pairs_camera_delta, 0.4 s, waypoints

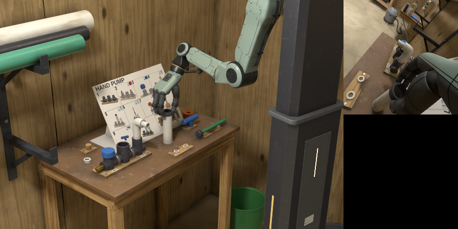R -18 -16 2229, 1 92 39, -77 25 -58, 42, tips 20 26 149, 31 87 150, 8 87 150, -14 48 80. Base. Camera 1801, 0 -92 -40

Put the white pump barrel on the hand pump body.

position x=+1 y=+1 z=+0 rotation rx=+0.0 ry=+0.3 rz=+0.1 grip=-18 thumb thumb_x=+0 thumb_y=+4 thumb_z=+0 index index_x=+0 index_y=-5 index_z=+0 middle middle_x=+0 middle_y=-3 middle_z=+0 ring ring_x=+0 ring_y=+0 ring_z=-1 | base forward=+0 left=+0 turn_left=+0.0
